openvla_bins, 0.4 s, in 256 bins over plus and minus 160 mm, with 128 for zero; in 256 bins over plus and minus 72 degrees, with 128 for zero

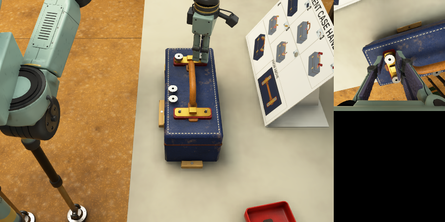R 103 -173 989, 1 62 78, -29 75 -59, 29. Base. Camera 1639, -1 -62 -78

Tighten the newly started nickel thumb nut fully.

128 129 129 127 78 64 63 128 128 128
